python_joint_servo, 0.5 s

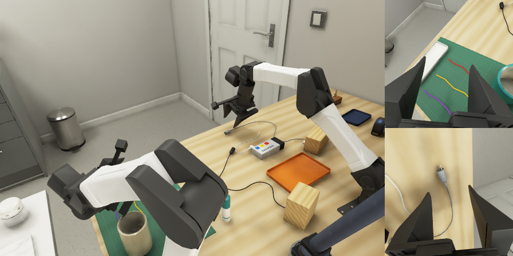R joints 13 53 43 67 94 94, 596 -144 68, 31 0 -95, 94 14 31, 64. L joints -35 -16 137 29 33 96, 368 313 177, 71 -53 -46, -70 -57 -43, 75. Camera -211 353 644, 78 -31 -54, -41 -91 -8
right.servo_j([0.225, 0.918, 0.747, 1.169, 1.635, 1.647])
right.gripper.move(0.064)
left.servo_j([-0.615, -0.279, 2.384, 0.499, 0.570, 1.676])
left.gripper.move(0.075)

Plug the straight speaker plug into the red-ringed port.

right.servo_j([0.231, 0.951, 0.715, 1.183, 1.640, 1.652])
right.gripper.move(0.032)
